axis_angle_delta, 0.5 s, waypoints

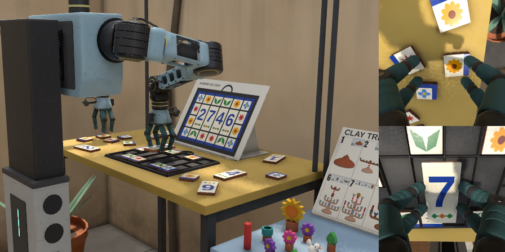R 384 43 54, -1 -1 -100, 2 -100 1, 45, tips 19 -30 131, 19 31 131, -19 31 131, -19 -30 131. L 418 477 53, 0 -1 -100, 14 99 -1, 62, tips 19 39 131, 19 -39 131, -19 -39 131, -19 39 131. Base. Camera -664 -1268 442, 66 73 -19, 74 -67 1

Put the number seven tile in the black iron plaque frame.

right position: -0.2 2.4 -0.6; rotation: 0.59 -0.81 -0.08 0.9; gripper: 3.0; thumb: 0.0 0.9 -0.2; index: 0.0 -1.6 -0.3; middle: 0.0 -1.6 -0.4; ring: 0.0 1.5 -0.4
left position: 0.9 2.7 -0.5; rotation: 0.11 0.02 0.99 6.0; gripper: 6.2; thumb: 0.0 0.0 0.0; index: 0.0 0.0 0.0; middle: 0.0 0.0 0.0
base: -0.1 0.0 0.0
